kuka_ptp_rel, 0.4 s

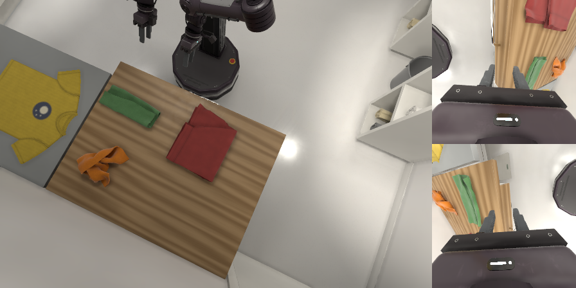R joints 120 20 -119 140 -71 -21 118, 376 -94 983, 49 -2 -87, -87 3 -49, 40. L joints 111 34 -120 140 -72 -33 102, 390 128 963, 52 -1 -85, 85 -2 52, 40. Torso joints 753. Base. Camera 870 490 2011, -18 -8 -98, -43 90 0

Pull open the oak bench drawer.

R: PTP_REL {A1 0.04, A2 0.01, A3 0.03, A4 0.06, A5 -0.03, A6 0.03, A7 0.05}
L: PTP_REL {A1 -8.70, A2 10.23, A3 -10.26, A4 0.40, A5 11.74, A6 -21.59, A7 -14.50}
L: GRIP(34.1)
